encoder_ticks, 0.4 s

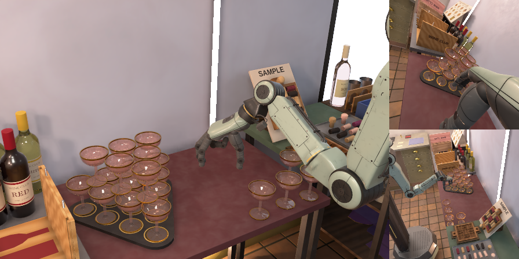R joints -4 5 113 26 -90 -39, 537 133 960, 0 1 -100, 65 76 1, 94, tips 19 -1 149, 31 113 150, 8 113 150, -13 48 80. Torso joints 748. Base. Camera -396 780 1638, 77 -46 -45, -50 -86 2
2005,2104,3337,2341,1024,1606,94,19,-1,149,31,113,150,8,113,150,-13,48,80,748,0,0,2048

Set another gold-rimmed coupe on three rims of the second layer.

2126,2006,3359,2322,1103,1602,94,19,-1,148,31,113,150,8,113,150,-13,48,80,748,0,0,2048
